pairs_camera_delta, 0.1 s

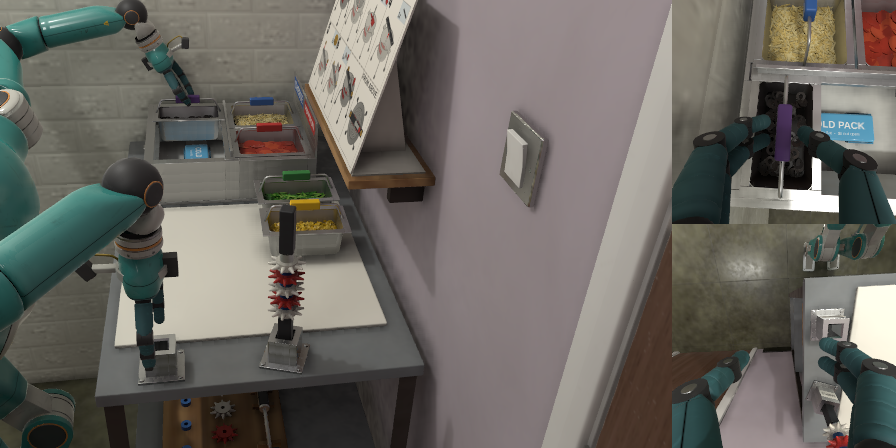R -259 155 967, -5 86 52, -19 -51 84, 77, tips 0 -47 146, 12 46 147, -12 46 147. L -378 -322 1753, 42 72 56, 20 53 -83, 29, tips 0 24 145, 12 -23 146, -12 -23 147. Base. Camera 1631, 5 -86 -51

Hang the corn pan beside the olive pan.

R: position x=+0 y=+0 z=+0 grip=-1 thumb thumb_x=+0 thumb_y=-1 thumb_z=+0 middle middle_x=+0 middle_y=+0 middle_z=+0 | L: position x=+4 y=-13 z=-13 grip=+27 thumb thumb_x=+0 thumb_y=+16 thumb_z=+0 index index_x=+0 index_y=-16 index_z=+0 middle middle_x=+0 middle_y=-16 middle_z=+0 | base forward=+0 left=+0 turn_left=+0.0
